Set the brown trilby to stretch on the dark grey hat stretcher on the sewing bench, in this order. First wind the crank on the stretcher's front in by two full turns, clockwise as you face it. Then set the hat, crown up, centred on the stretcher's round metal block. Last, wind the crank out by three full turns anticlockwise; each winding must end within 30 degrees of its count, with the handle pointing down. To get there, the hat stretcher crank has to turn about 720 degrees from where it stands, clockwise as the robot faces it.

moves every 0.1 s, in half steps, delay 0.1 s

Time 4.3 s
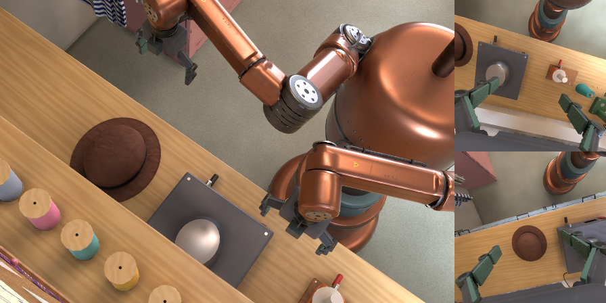C566 R484817443500600500582500442138e557766392 L561803330500600500582500442138e649754339

hold
R502500500
R504502502502500498500
R509506507506500494500
R515510511513500491500 L502498500
R523514516517502487500
R530518520523502484500
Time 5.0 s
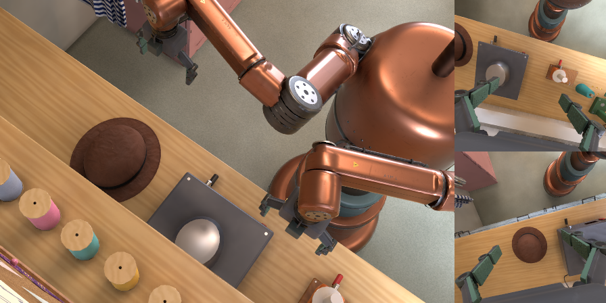C566 R486818444503600504582500442138e557768391 L561804330500600500582500442138e649754340

R540522527530504478500
R547522534536504475500
R555522538543506469500
R561518543549506466500
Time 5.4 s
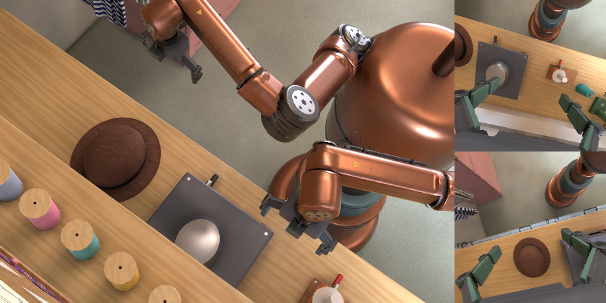C566 R491821448513597519581500441138e556776387 L561803330500600500582500442138e649754340

R568512548555508462500
R572502548561510461500
R578490548568514457500
R583478543574516456500e499626468
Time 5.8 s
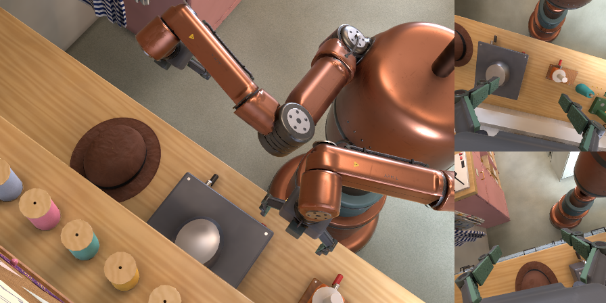C566 R501823455532584543578502438138e556789382 L561803330500600500582500442138e649754340

R584466535580518452500
R582452523586520453500
R582438504592522451500
R577426486598524452500
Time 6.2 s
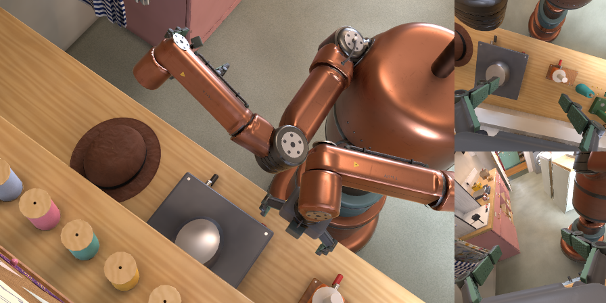C566 R514818460553551568574511434138e557809378 L561803330500600500582500442138e649754340

R573420464602526454500
R563414443608528456500
R552414422613528461500e521654520
R540414405619530467500e516648531
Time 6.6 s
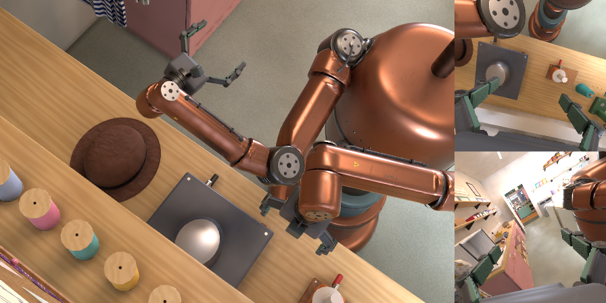C566 R525806455568499573570530435138e560832378 L561803330500600500582500442138e648754340

R527418392625532472500e503636544
R511422385630534478500e483624559
R493428379634536480500e462612571
R474434378638538483500e441598588
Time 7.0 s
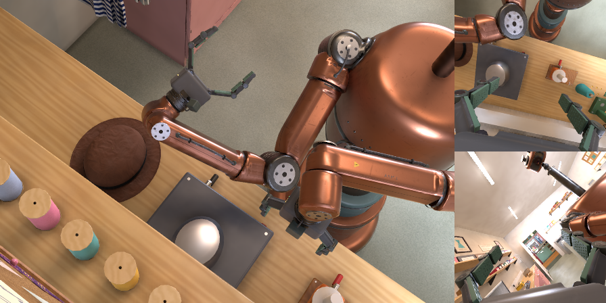C566 R529794440575451545567557452138e559851385 L561803330500600500582500442138e649754339

R455442382638542481500e421586606
R437452389638550479500e404574627
R424464400634560478500e394564648
R414480415624572484500
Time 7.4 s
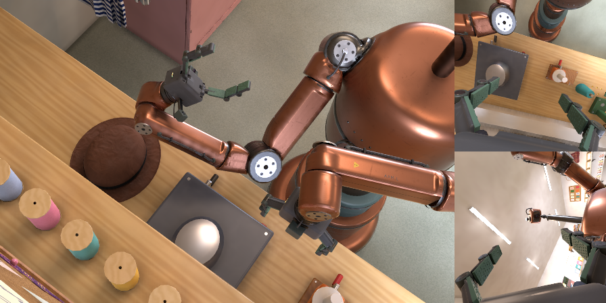C566 R523785422573433485566574486138e547863401 L561803330500600500582500442138e649754339

R415494429609582493500
R418506443596588506500e403528685
R425518454585588521500e415514690 L502500500
R431526462580586534500e427502693
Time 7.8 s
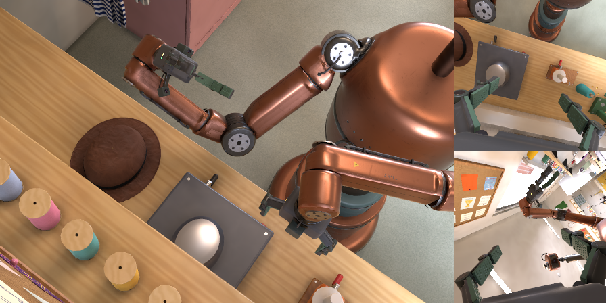C566 R511783411552457427566575502138e531868427 L561803330500600500582500442138e649754339

R438536467575582546500e439488690
R444546470574574556500e450474683
R453556466573564566500e458462673
R465568459576550578500e465450662
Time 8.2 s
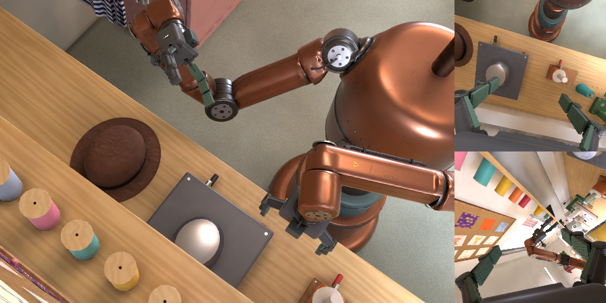C566 R501789405521500402549586510138e523865455 L561803330500600500582500442138e649754339

R484584451577532588500e472440648
R504602444581512595500e478434631
R523616442579490594500e483432611
R536626447577474588500e489434591
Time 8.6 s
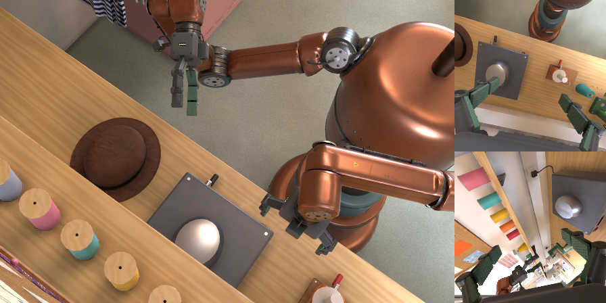C566 R498802398494542409513590541138e519856475 L561803330500600500582500442138e649754339

R544634455574462578500e492438576
R547636470569456568500e495442562
R548636482566454559500e496448554
R544634495562452551500e498452550
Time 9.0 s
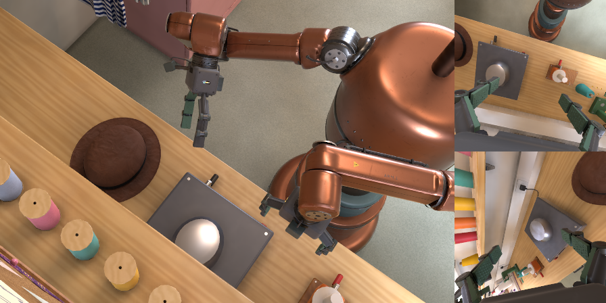C566 R504822391485569430469565570138e518847486 L561803330500600500582500442138e649754339

R542628505557452543500e499454542
R539622517553454536500e501458538
R534612523550456530500e500462530
R532602529544460524500e502464528
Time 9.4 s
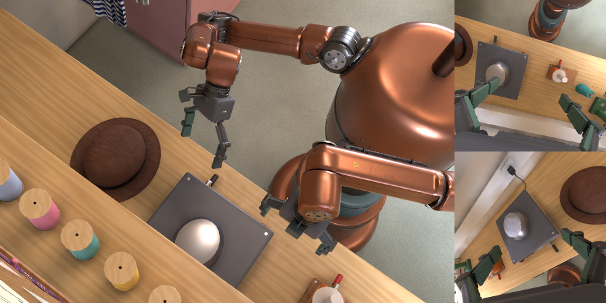C566 R510841391482584449440532574138e517841492 L561804330500600500582500442138e649754339

R528590530541464519500e500468522
R524578532535470515500e502472524
R520566530529474512500e502476520
R516554527523478508500e503480516
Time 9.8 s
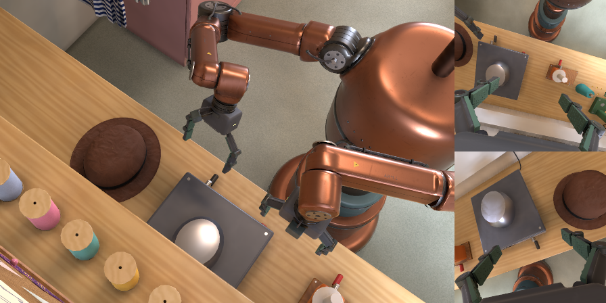C566 R514855396480591464425509565138e518836495 L561803330500600500582500442138e649754339

R514540521518482505500e501486510
R511528515514488503500e499490508
R505516508
R504508504
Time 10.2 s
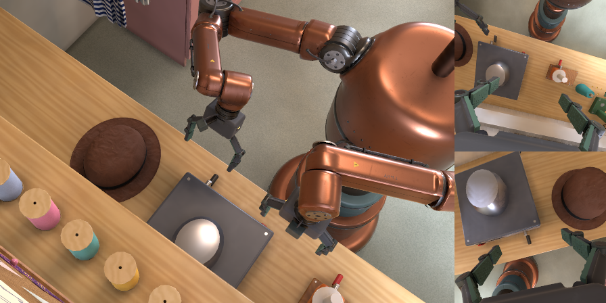C566 R516861399480594471419501559138e518834497 L561804330500600500582500442138e649754339

R502502502
hold
hold
hold
R506512498500500500460e501488510
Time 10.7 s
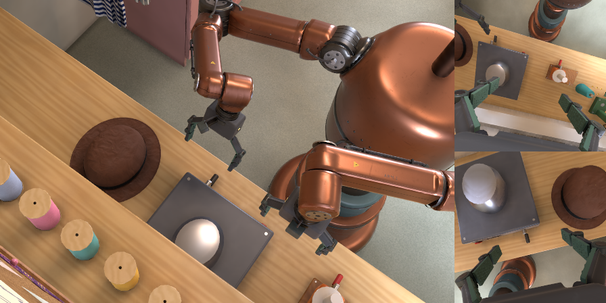C566 R516862400480594472419500558138e518834497 L561803330500600500582500442138e649754339

R512530497500500500460e503482516
R523562494500500500460e507496519
R531590490500500500460e509526515
R535616489500500500460
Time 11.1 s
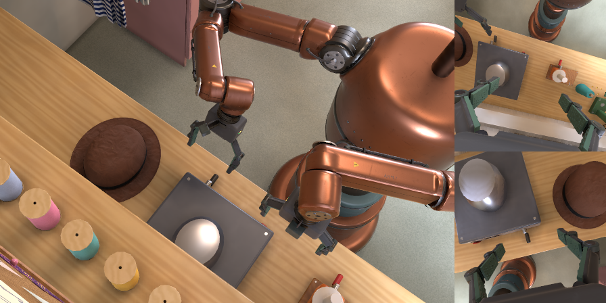C566 R519869399480594473419500558116e518833499 L561803330500600500582500442138e649754339

R531630486500500500460
R523632486500500500460
R515624487498498500460
R509602491498498500460
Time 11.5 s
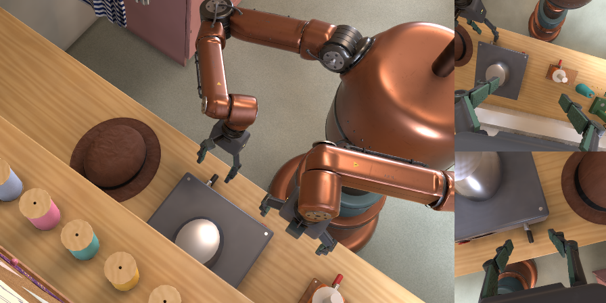C566 R522889397480594473419500558080e521843499 L561804330500600500582500442138e649754339

R504578494498500500466
R502548496
R500524498500500500500
R500510498
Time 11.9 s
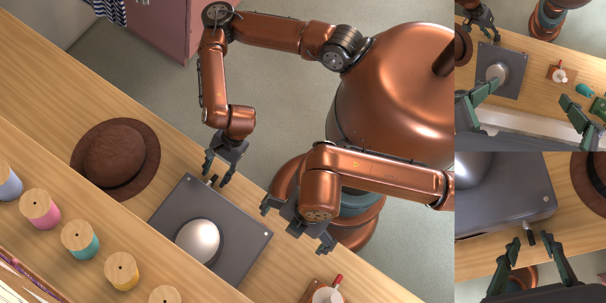C566 R523899396480594472419500558046e523848499 L561803330500600500582500442138e649754339

hold
hold
hold
R498520498500500500488
R496538496500500500470
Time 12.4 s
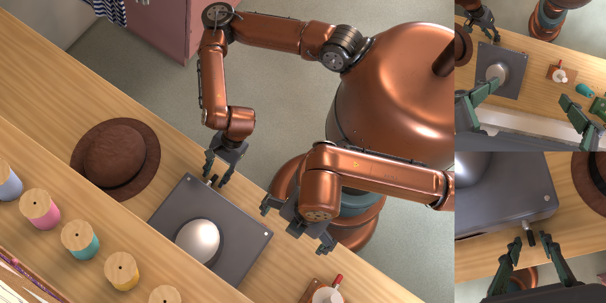C566 R523899396480594472418500558046e523848499 L561803330500600500582500442138e649754339

R496540498
hold
R500510500
hold
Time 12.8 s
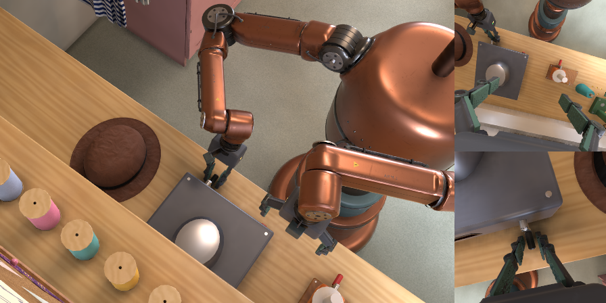C566 R522904395481594472418500558021e524850499 L561804330500600500582500442138e649754339

hold
R504500498
R519498487
R534494477
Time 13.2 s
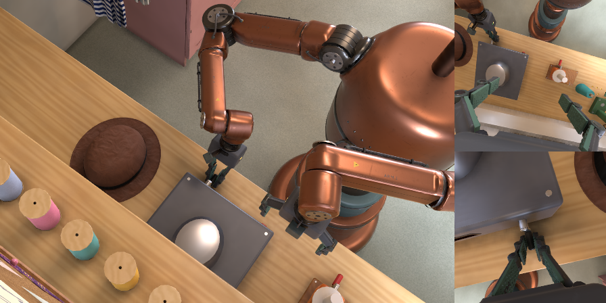C566 R522905395480594472418500558017e524851499 L561803330500600500582500442138e649754339

R545482467
R545466467
R536446475
R523430484
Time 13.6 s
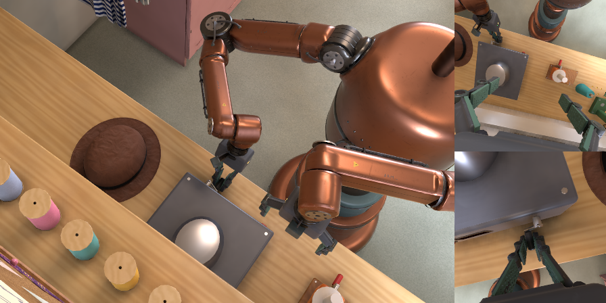C566 R529901391481594472419500558017e522853492 L561803330500600500582500442138e649754339

R506420496
R489418509
R472424522e491458517
R455438531
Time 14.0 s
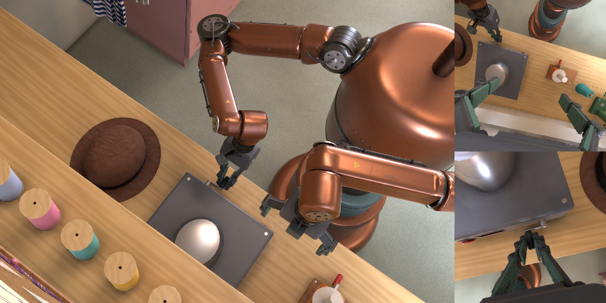C566 R529889390481594472418501557017e519848490 L562803330500600500582500442138e649754339

R443460540
R438482543
R438506545
R443524542
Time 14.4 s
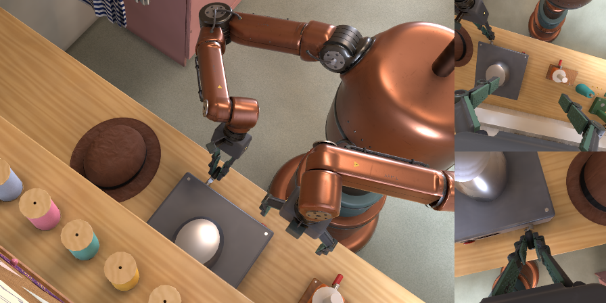C566 R521884396481594472418501557017e520843498 L561803330500600500581500442138e649754339

R451542534
R462556527
R477570516
R494580506
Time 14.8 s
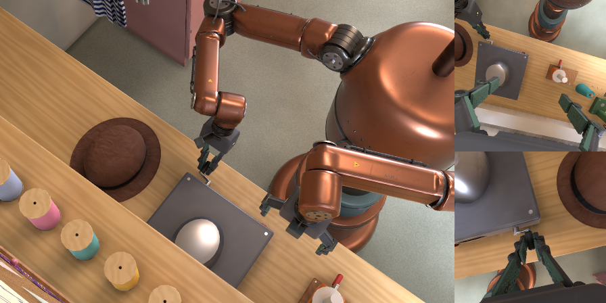C566 R514891401481594472418501558017e524843505 L561803330500600500582500442138e649754339

R513578491
R530572480
R547552470
R559528461
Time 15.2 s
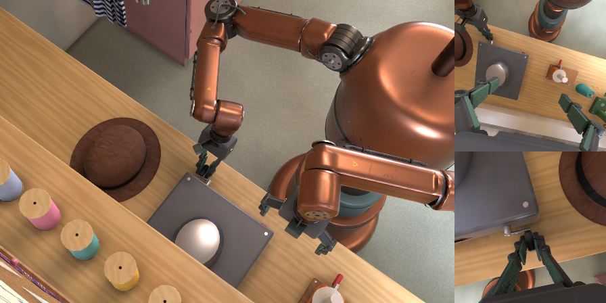C566 R516903400480594473419500558017e525849504 L561804331500600500581500442138e649754339

R566508455
R568492453
R559476459
R551462466e488518449
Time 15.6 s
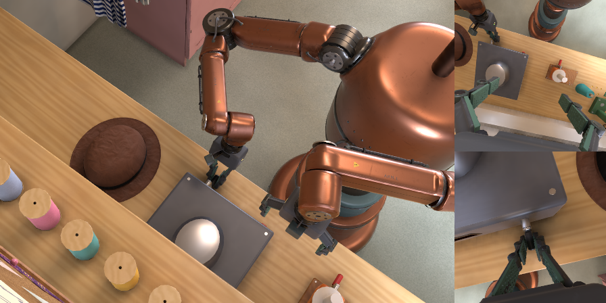C566 R525904393480594473419500558017e524854496 L561803330500600500582500442138e649754339

R536446475
R523432484
R508420495
R489416507
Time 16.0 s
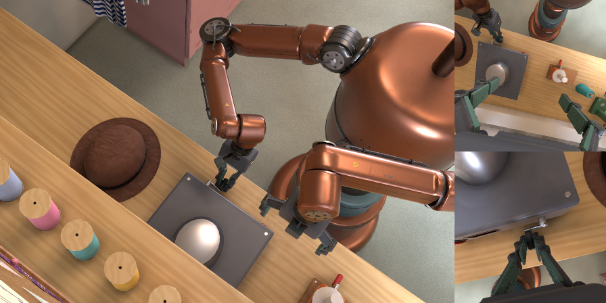C566 R530895390481594472418500558017e521854490 L561803330500600500582500442138e649754339

R470424522
R455438533500500502500
R443460542
R434484547
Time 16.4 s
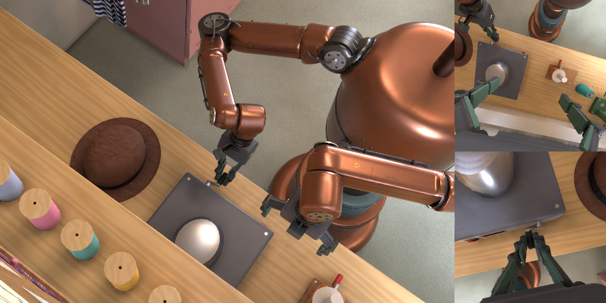C566 R526884392481594471418501557018e520847493 L562803330500600500582500442138e649754339

R434508545
R438528543
R451546534e522504546
R464558527e523516536
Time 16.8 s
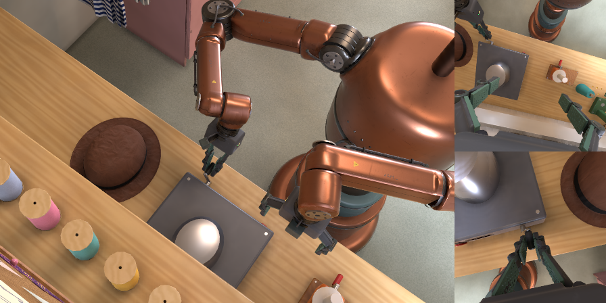C566 R517887399481594472418501557017e523844502 L561803330500600500581500442138e649754339

R479568516e522530524
R494578506
R513578493
R530572480
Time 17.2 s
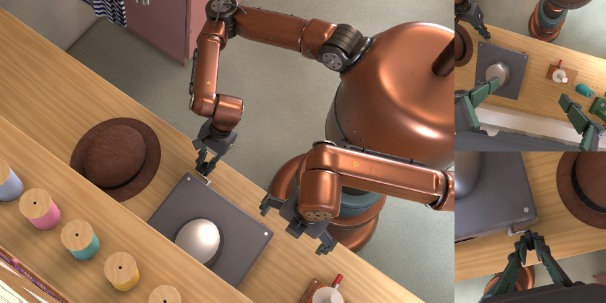C566 R514898401480594472418500558017e526849505 L561803330500600500582500442138e649754339

R547552470
R555530462
R549510468
R534498477
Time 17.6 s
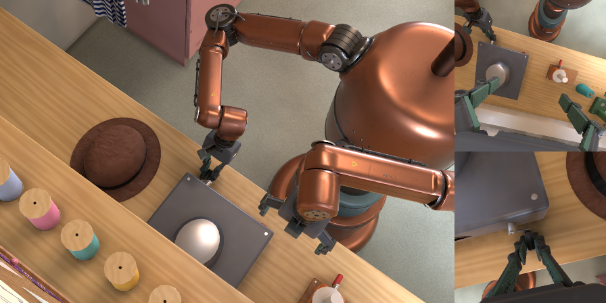C566 R520905397480594472418500558017e526855501 L561804330500600500582500442138e649754339

hold
hold
hold
hold
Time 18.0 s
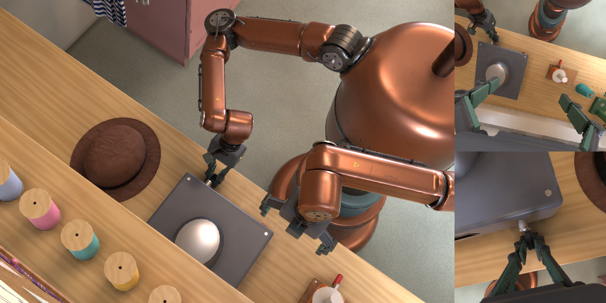C566 R522905395480594472418500557017e526856499 L561803330500600500582500442138e649754339

hold
hold
R502496500
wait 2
R502496500500500500528
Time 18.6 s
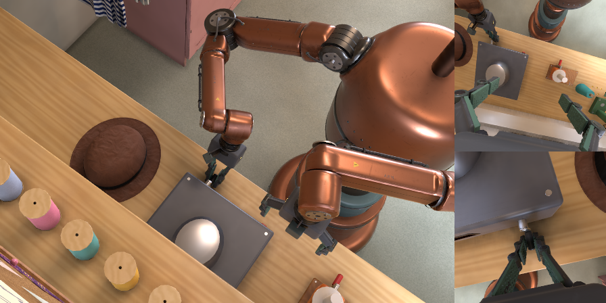C566 R522905395480594472418500557017e526856499 L561804330500600500582500442138e649754339

hold
hold
hold
hold
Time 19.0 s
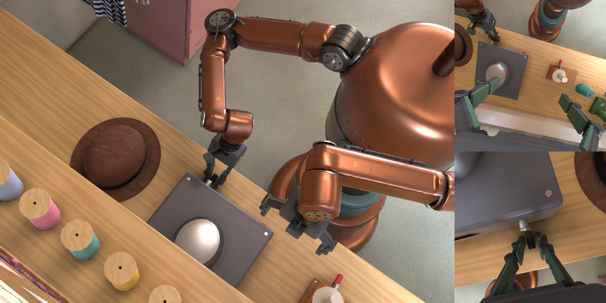C566 R522904395481594472418500557037e526856499 L561803330500600500582500442138e649754339

hold
R502492500
R504478502
R504452504
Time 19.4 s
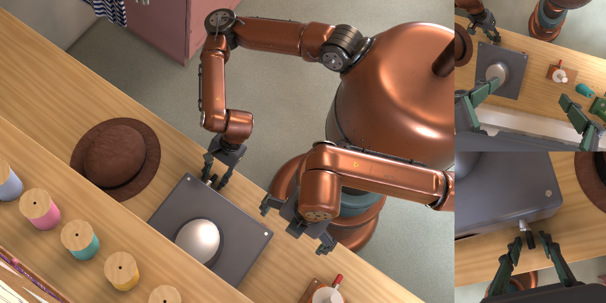C566 R522904395481594472418500557045e525855499 L561803330500600500582500442138e649754339

R501424510498500502500
R488402519496500504540
R467392532489500507540e500440546
R438402543483500513540e522446578
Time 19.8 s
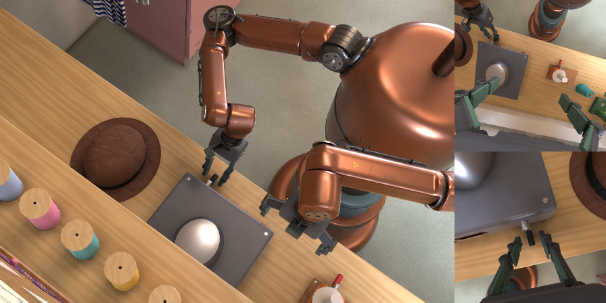C566 R522893397480593471418500558049e524848502 L561803330500600500582500442138e649754339

R412424551477500516540e546468604
R391448558470498520540e571500614
R377466563468500524540
R370474566468500526540
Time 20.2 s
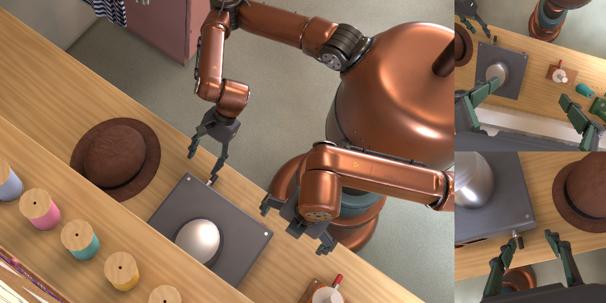C566 R509882404473587460418501557082e532846517 L561803330500600500582500442138e649754339

R366480568468500526540
R364484570468500526540
R364490568470502524533
R363498563472502522500
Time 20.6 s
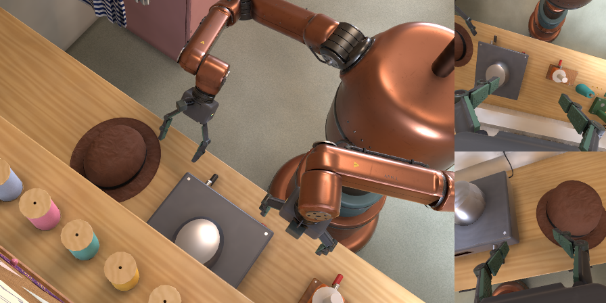C566 R489878414464576445417501556118e545854528 L561803330500600500582500442138e649754339

R365506558474502520500
R370514552479502516500
R376520544483502515500
R395522536487502511500
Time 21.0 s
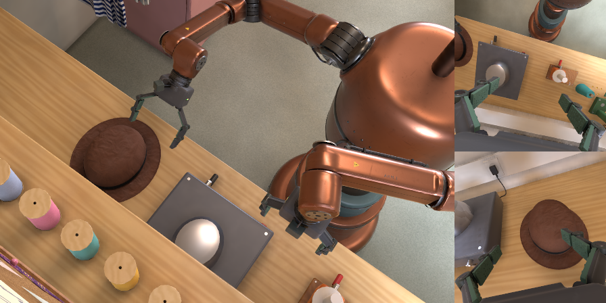C566 R469879422458564436417501556138e550862528 L561803330500600500582500442138e649754339

R418522526491502507500
R445516516494502506500
R469508508
hold
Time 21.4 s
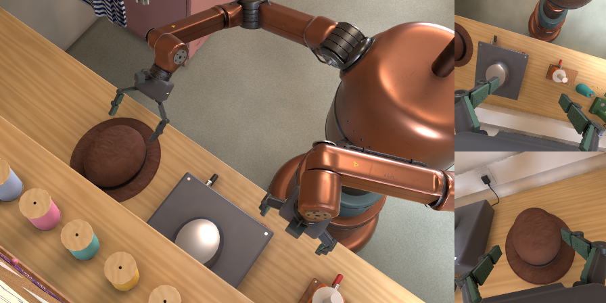C566 R456882426455559433417500556138e550865525 L561803330500600500582500442138e649754339

hold
hold
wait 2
R497510492500502500500
R491522483500504500500
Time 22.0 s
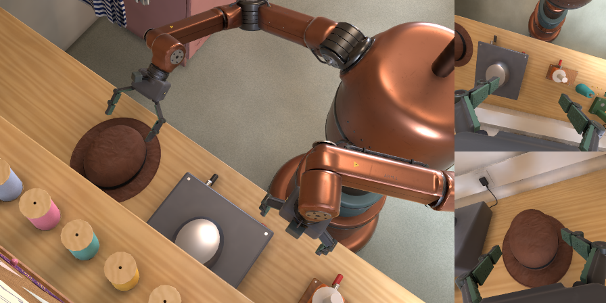C566 R455882427454559433418500557138e550866525 L561803330500600500582500442138e649754339

R484538473500506500500
R479548466500508500500
R477552462
R477548462e485526461
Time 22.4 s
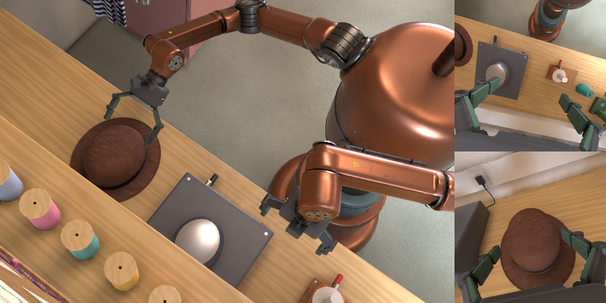C566 R453888423452559435419500559138e548868521 L561803330500600500582500442138e649754339

R479542466e487524463
R480534472e489520467
R487522481e492512477
hold
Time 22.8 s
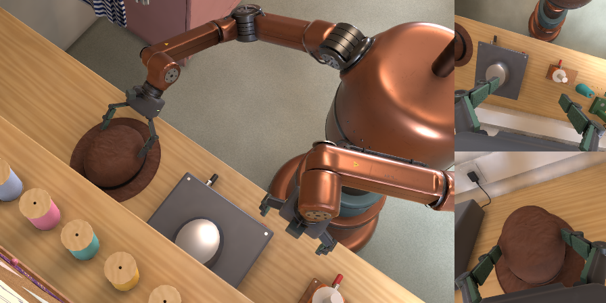C566 R449894418452559435420500560138e546871516 L561803330500600500582500442138e649754339

R498504496
hold
hold
R500500500500500500460
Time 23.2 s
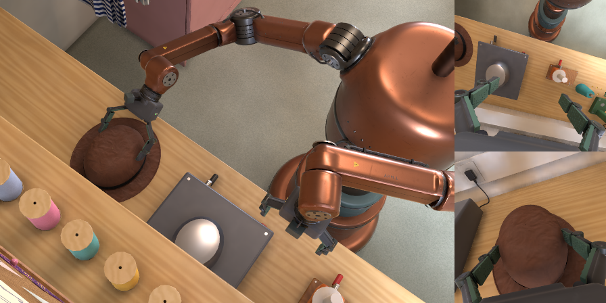C566 R449895417452559435420500560138e546872515 L561803330500600500582500442138e649754339

R500498500500500500460
R500498500500500500490
R500500500500500500490
R502500498500500500490
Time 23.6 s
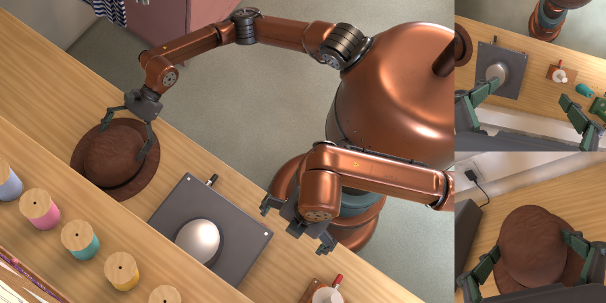C566 R449895417452559435420500560134e546872515 L561803330500600500582500442138e649754339

R502500498500500500490
R502502498500500500490
R500502500500500500490
R500502500502500500490
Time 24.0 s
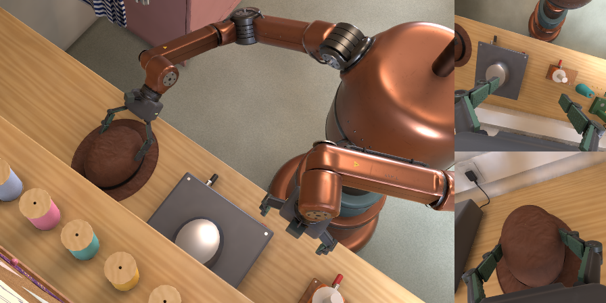C566 R449895417451558435420500560127e546872515 L561803330500600500582500442138e649754339

R500504500502500500490
R500504500502500500490
R500504498500500500490
R500506498502500500490
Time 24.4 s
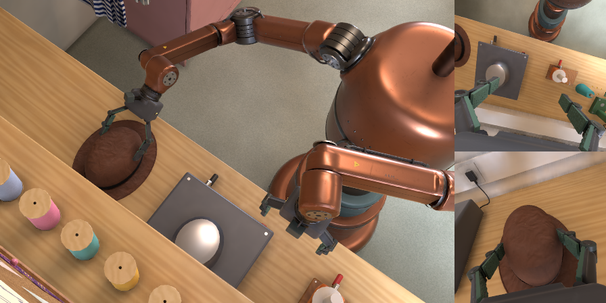C566 R449895417451558435420500560119e546871515 L561803330500600500582500442138e649754339

R500504498502500500490
R500494500502500500490
R500480498502500500490
R502456496502500500490
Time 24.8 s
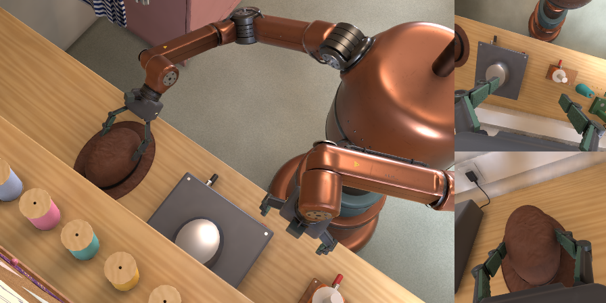C566 R449894417452559435420500560111e545871516 L561803330500600500582500442138e649754339

R504428494500500500490
R511402489500500500490
R517390483500500500490e471454508
R522390478500500500490
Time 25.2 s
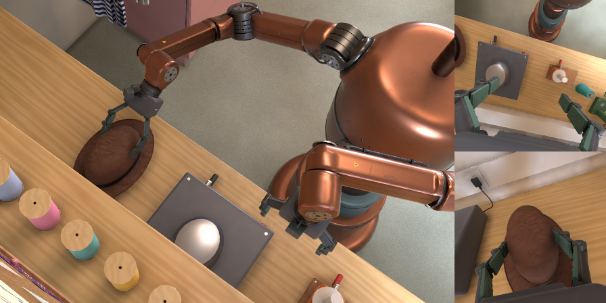C566 R450882416452559435420500560104e542865517 L561803330500600500582500442138e649754339

R526400474500500500490
R524418478500500502490
R520438481500500502490
R513462489500500502490
